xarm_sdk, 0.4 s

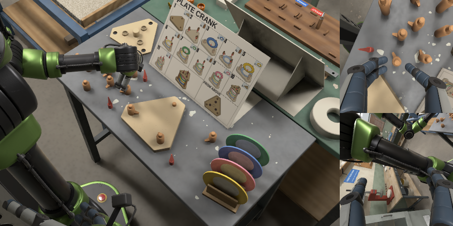R 122 -346 1420, -52 79 -32, 55 2 -84, 126, tips 0 -75 146, 12 74 147, -12 74 147. L 377 255 927, -19 18 -97, 70 71 -1, 37, tips 0 28 145, 12 -27 147, -12 -27 147. Base. Camera 228 -602 2019, 19 51 -84, 94 -35 0
right.set_servo_cartesian([121.6, -345.9, 1419.7, -111.1, -26.4, 42.8])
right.set_gripper_position(850)
right.move_thumb(0.0, -74.8, 145.6)
right.move_index(11.5, 73.6, 146.7)
right.move_middle(-11.5, 73.6, 146.7)
left.set_servo_cartesian([376.8, 255.0, 926.5, -179.5, -15.1, 135.4])
left.set_gripper_position(252)
left.move_thumb(0.0, 27.5, 145.1)
left.move_index(11.5, -26.8, 146.7)
left.move_middle(-11.5, -27.1, 146.7)
base.move(0.0, 0.0, 0.0)

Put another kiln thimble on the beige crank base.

right.set_servo_cartesian([121.7, -346.1, 1419.7, -111.2, -26.5, 42.8])
left.set_servo_cartesian([377.0, 258.0, 921.9, -179.8, -15.1, 135.1])
left.set_gripper_position(250)
left.move_thumb(0.0, 27.6, 145.1)
left.move_index(11.5, -26.6, 146.5)
left.move_middle(-11.5, -26.3, 146.5)
base.move(-0.1, 0.2, 0.0)
